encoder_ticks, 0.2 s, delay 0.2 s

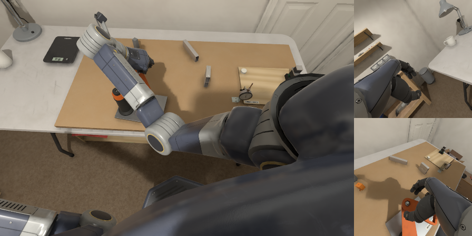R joints -35 49 19 65 -52 -105 110, 592 -109 207, 37 7 -93, -12 -98 -13, 55, tips 15 11 125, 24 81 125, 6 82 125, -10 40 66, -22 40 59. L joints -3 11 46 111 5 -53 -13, 471 486 231, 42 29 -86, -71 -50 -51, 40, tips 15 -19 125, 24 -74 125, 6 -74 126, -10 -40 66, -21 -39 59. Torso joints 620. Base. Head -27 63. Camera 90 -28 708, 40 -21 -89, -46 -89 0
1651,2609,2263,2791,1459,857,3297,55,15,11,125,24,81,125,6,82,125,-10,40,66,-22,40,59,2019,2175,2568,3317,2104,1448,1898,40,15,-19,125,24,-74,125,6,-74,126,-10,-40,66,-21,-39,59,620,0,0,2048,1738,2765

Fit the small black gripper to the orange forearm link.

1654,2604,2265,2801,1461,858,3290,56,15,11,125,24,81,125,6,81,125,-10,40,66,-21,40,60,2011,2169,2565,3327,2094,1447,1911,41,15,-20,125,24,-74,125,6,-74,126,-10,-40,66,-22,-39,59,620,-4,-21,2048,1739,2765
